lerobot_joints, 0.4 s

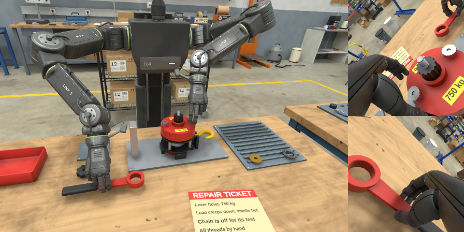R joints 92 46 -121 88 52 -37 68, 613 -257 35, 0 0 -100, 100 1 0, 17, tips 13 24 105, 20 54 105, 5 54 105, -8 34 50, -18 33 45. L joints 118 29 -127 126 53 -53 99, 465 48 152, -1 -3 -100, -97 25 0, 64, tips 13 -1 105, 20 -78 106, 5 -78 105, -8 -34 55, -18 -33 49. Torso joints 705. Base. Camera 1068 -187 508, -84 24 -49, 25 97 4
{"right_j1.pos": 91.7, "right_j2.pos": 46.0, "right_j3.pos": -121.0, "right_j4.pos": 88.0, "right_j5.pos": 52.2, "right_j6.pos": -37.4, "right_j7.pos": 68.3, "right_grip.pos": 21, "right_thumb_x.pos": 12.5, "right_thumb_y.pos": 24.5, "right_thumb_z.pos": 104.5, "right_index_x.pos": 19.7, "right_index_y.pos": 54.3, "right_index_z.pos": 105.4, "right_middle_x.pos": 5.0, "right_middle_y.pos": 53.9, "right_middle_z.pos": 104.9, "right_ring_x.pos": -8.2, "right_ring_y.pos": 33.6, "right_ring_z.pos": 49.8, "right_little_x.pos": -17.8, "right_little_y.pos": 33.3, "right_little_z.pos": 44.9, "left_j1.pos": 117.6, "left_j2.pos": 29.3, "left_j3.pos": -127.3, "left_j4.pos": 125.6, "left_j5.pos": 53.0, "left_j6.pos": -52.8, "left_j7.pos": 98.7, "left_grip.pos": 80, "left_thumb_x.pos": 12.8, "left_thumb_y.pos": -0.7, "left_thumb_z.pos": 104.7, "left_index_x.pos": 20.1, "left_index_y.pos": -77.6, "left_index_z.pos": 105.6, "left_middle_x.pos": 4.8, "left_middle_y.pos": -78.0, "left_middle_z.pos": 105.4, "left_ring_x.pos": -7.9, "left_ring_y.pos": -33.6, "left_ring_z.pos": 55.3, "left_little_x.pos": -18.1, "left_little_y.pos": -33.0, "left_little_z.pos": 48.8, "t1.pos": 705.5, "forward.pos": 0.0, "left.pos": 0.0, "turn_left.pos": 0.0}

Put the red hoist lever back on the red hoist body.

{"right_j1.pos": 103.1, "right_j2.pos": 48.5, "right_j3.pos": -121.1, "right_j4.pos": 105.0, "right_j5.pos": 54.2, "right_j6.pos": -50.1, "right_j7.pos": 74.0, "right_grip.pos": 3, "right_thumb_x.pos": 14.8, "right_thumb_y.pos": 46.1, "right_thumb_z.pos": 96.8, "right_index_x.pos": 18.2, "right_index_y.pos": 42.8, "right_index_z.pos": 101.6, "right_middle_x.pos": 4.6, "right_middle_y.pos": 44.8, "right_middle_z.pos": 101.3, "right_ring_x.pos": -8.2, "right_ring_y.pos": 34.2, "right_ring_z.pos": 48.2, "right_little_x.pos": -17.8, "right_little_y.pos": 34.3, "right_little_z.pos": 43.6, "left_j1.pos": 116.0, "left_j2.pos": 39.7, "left_j3.pos": -126.2, "left_j4.pos": 119.2, "left_j5.pos": 67.9, "left_j6.pos": -30.2, "left_j7.pos": 75.4, "left_grip.pos": 80, "left_thumb_x.pos": 13.2, "left_thumb_y.pos": -0.6, "left_thumb_z.pos": 104.6, "left_index_x.pos": 20.2, "left_index_y.pos": -77.7, "left_index_z.pos": 105.5, "left_middle_x.pos": 4.8, "left_middle_y.pos": -78.2, "left_middle_z.pos": 105.4, "left_ring_x.pos": -7.9, "left_ring_y.pos": -33.6, "left_ring_z.pos": 55.5, "left_little_x.pos": -18.0, "left_little_y.pos": -33.0, "left_little_z.pos": 49.7, "t1.pos": 704.1, "forward.pos": 0.1, "left.pos": 0.0, "turn_left.pos": 0.0}
